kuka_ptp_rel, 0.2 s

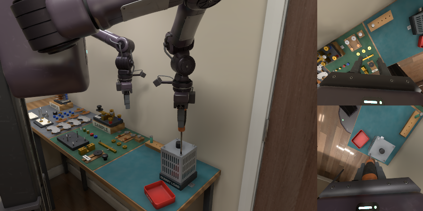R joints 106 13 -122 101 -59 10 25, 437 -33 295, 0 0 -100, 48 88 0, 29. L joints 96 84 -122 125 -68 -14 -57, 313 341 248, 0 0 -100, -9 -100 0, 44. Torso joints 944. Base. Camera 116 -721 647, 30 88 -36, 94 -33 -1

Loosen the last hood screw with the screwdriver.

R: PTP_REL {A1 2.89, A2 -1.68, A3 -3.78, A4 0.65, A5 4.24, A6 2.02, A7 -21.45}
R: GRIP(0.3)
L: PTP_REL {A1 -0.11, A2 -0.08, A3 -0.08, A4 -0.09, A5 0.19, A6 -0.07, A7 -0.05}
SET_torso({t1 0.9})
